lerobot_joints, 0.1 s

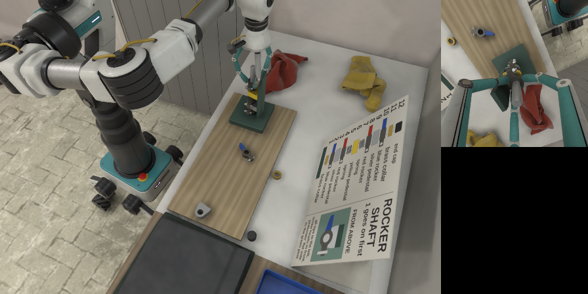R joints 111 -2 -90 91 105 -89 -36, 501 203 179, 0 0 -100, -63 78 0, 24, tips 0 -16 199, 19 11 199, -15 8 199. Torso joints 282. Camera 843 -463 937, -33 45 -83, 85 53 -5
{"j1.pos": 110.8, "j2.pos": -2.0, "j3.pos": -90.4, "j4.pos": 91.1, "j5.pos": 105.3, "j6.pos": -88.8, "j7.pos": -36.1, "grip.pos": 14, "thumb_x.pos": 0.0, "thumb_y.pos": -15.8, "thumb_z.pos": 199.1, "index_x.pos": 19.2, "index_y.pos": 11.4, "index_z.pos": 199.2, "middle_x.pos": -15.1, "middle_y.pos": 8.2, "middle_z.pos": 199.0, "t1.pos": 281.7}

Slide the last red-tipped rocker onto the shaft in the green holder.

{"j1.pos": 110.7, "j2.pos": -2.1, "j3.pos": -90.5, "j4.pos": 91.0, "j5.pos": 105.2, "j6.pos": -88.7, "j7.pos": -36.2, "grip.pos": 14, "thumb_x.pos": 0.0, "thumb_y.pos": -16.9, "thumb_z.pos": 199.1, "index_x.pos": 20.2, "index_y.pos": 11.9, "index_z.pos": 199.2, "middle_x.pos": -16.2, "middle_y.pos": 8.7, "middle_z.pos": 199.0, "t1.pos": 281.8}
